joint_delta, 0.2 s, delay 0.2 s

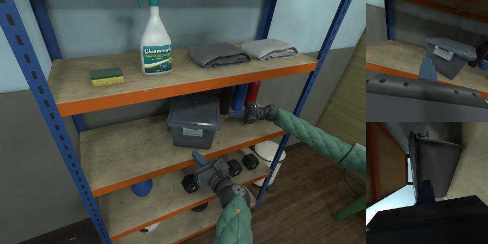R joints -14 22 35 96 109 -53 -7, 609 -644 109, 92 39 -4, 7 -26 -96, 0. L joints 45 14 -90 97 -50 -46 -83, 683 -283 130, 78 -63 -2, -63 -78 0, 0. Torso joints 890. Camera 561 212 638, 27 -77 -58, -93 -35 3

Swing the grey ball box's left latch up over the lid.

R590506507378529539553501 L469401505391461445510501
